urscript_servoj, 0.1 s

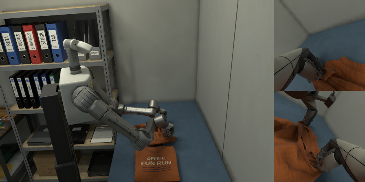R joints 41 16 -68 75 20 -48 43, 648 45 45, 0 0 -100, 84 55 0, 0, tips 17 42 135, 24 58 136, 7 58 135, -11 53 132. L joints 25 15 -27 71 -10 -69 67, 698 266 44, 0 1 -100, -84 -55 0, 1, tips 17 -39 135, 26 -55 136, 5 -57 136, -11 -52 132. Torso joints 878. Base. Camera 90 -1323 1077, 22 89 -40, 96 -27 -7
servoj([0.7204, 0.2785, -1.1812, 1.3113, 0.3474, -0.8298, 0.7427]) # right
rq_move(254) # right
set_thumb([0.017, 0.042, 0.135]) # right
set_index([0.024, 0.058, 0.136]) # right
set_middle([0.007, 0.058, 0.135]) # right
set_ring([-0.011, 0.053, 0.132]) # right
servoj([0.4441, 0.2539, -0.4715, 1.2306, -0.1686, -1.2124, 1.1683]) # left
rq_move(253) # left
set_thumb([0.017, -0.039, 0.135]) # left
set_index([0.026, -0.055, 0.136]) # left
set_middle([0.005, -0.057, 0.136]) # left
set_ring([-0.011, -0.052, 0.132]) # left
set_torso([0.878])
set_base([0.000, 0.000, 0.0000])

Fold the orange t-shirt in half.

servoj([0.7206, 0.2781, -1.1815, 1.3100, 0.3477, -0.8287, 0.7420]) # right
rq_move(255) # right
set_thumb([0.023, 0.083, 0.112]) # right
set_index([0.020, 0.034, 0.124]) # right
set_middle([0.005, 0.046, 0.128]) # right
set_ring([-0.011, 0.052, 0.132]) # right
servoj([0.4484, 0.2599, -0.4839, 1.2276, -0.1620, -1.2174, 1.1858]) # left
rq_move(255) # left
set_thumb([0.023, -0.081, 0.113]) # left
set_index([0.019, -0.033, 0.124]) # left
set_middle([0.005, -0.043, 0.129]) # left
set_ring([-0.011, -0.051, 0.132]) # left
set_base([0.000, 0.000, 0.0004])
